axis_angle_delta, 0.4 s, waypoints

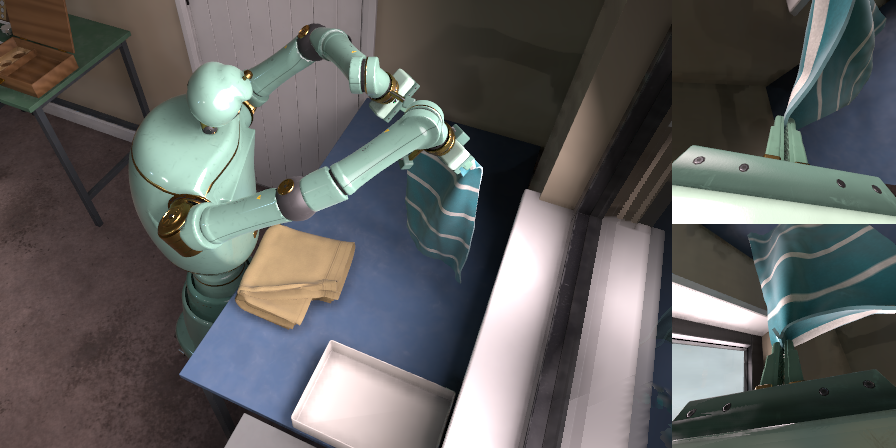R 697 -83 514, 55 36 -76, -55 84 0, 4. L 583 87 511, 60 38 -70, -59 -39 -71, 3. Base. Camera 520 -965 1338, -8 63 -77, 99 13 0

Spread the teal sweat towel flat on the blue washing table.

right position: 0.0 0.1 0.0; rotation: -0.13 -0.28 0.95 0.2; gripper: 0.0
left position: 0.0 0.1 0.0; rotation: -0.66 -0.22 0.72 0.1; gripper: 0.0
base: 0.5 0.8 1.4
